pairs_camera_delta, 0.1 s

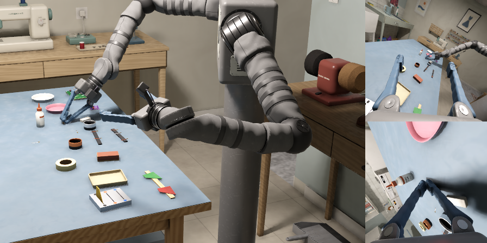R -448 -9 2106, -62 78 -10, 59 55 60, 0. L -167 -50 1561, -65 -22 73, 71 -51 48, 124. Camera 765, 2 -93 -36

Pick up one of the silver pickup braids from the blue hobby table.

R: position x=+1 y=+2 z=+12 rotation rx=+0.4 ry=+0.6 rz=-0.3 | L: position x=+0 y=+0 z=+0
